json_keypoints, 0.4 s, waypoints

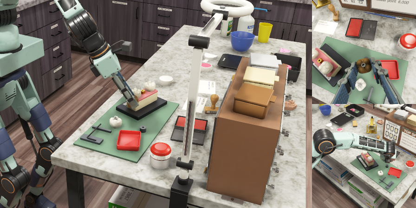R 697 -156 133, 43 29 -86, 58 -81 2, 36. Base. Camera 1164 -1109 701, -33 81 -48, 92 40 5
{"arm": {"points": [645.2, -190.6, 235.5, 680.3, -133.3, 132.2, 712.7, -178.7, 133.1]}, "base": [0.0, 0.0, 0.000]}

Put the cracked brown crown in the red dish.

{"arm": {"points": [650.4, -233.2, 179.7, 705.1, -200.6, 77.5, 713.4, -220.2, 77.9]}, "base": [-0.2, 0.1, 0.000]}
